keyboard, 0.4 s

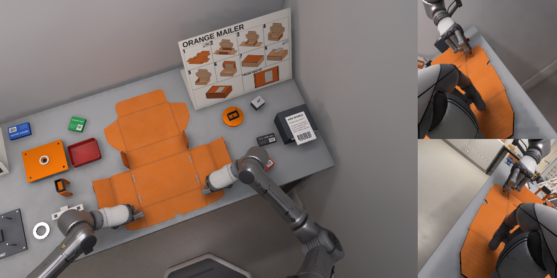R 25 1311 241, -16 99 -6, -93 -17 -33, 29, tips 15 19 122, 17 81 124, 7 47 80, -11 44 71. L -278 1311 131, 16 99 5, -93 17 -33, 28, tips 15 -19 122, 17 -81 123, 7 -47 80, -11 -44 71. Base. Camera 2099, 0 95 32, 100 0 0

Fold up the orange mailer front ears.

R> a4 r2 s1 x11 L> d5 r2 w2 x11
